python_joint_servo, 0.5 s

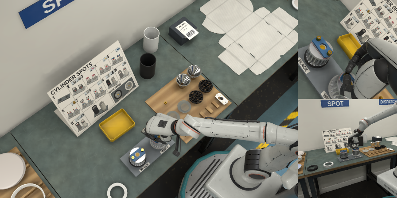R joints -27 -15 126 -22 38 10, 491 217 87, 0 1 -100, 96 27 1, 0, tips 24 52 154, 26 79 156, 9 64 89, -15 61 79, -31 59 72. Torso joints 325. Base. Camera 214 678 1566, 26 -36 -89, -76 -65 4
arm.servo_j([-0.473, -0.255, 2.197, -0.378, 0.657, 0.168])
arm.gripper.move(0.000)
arm.move_thumb(0.024, 0.052, 0.154)
arm.move_index(0.026, 0.079, 0.156)
arm.move_middle(0.009, 0.064, 0.089)
arm.move_ring(-0.015, 0.061, 0.079)
arm.move_little(-0.031, 0.059, 0.072)
torso.move(0.325)
base.move(0.000, 0.000, 0.000)

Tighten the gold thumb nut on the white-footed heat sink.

arm.servo_j([-0.667, -0.172, 2.123, -0.956, 1.038, 1.015])
arm.gripper.move(0.001)
arm.move_thumb(0.026, 0.060, 0.151)
arm.move_index(0.027, 0.072, 0.152)
arm.move_middle(0.009, 0.063, 0.089)
arm.move_ring(-0.015, 0.061, 0.080)
arm.move_little(-0.030, 0.059, 0.073)
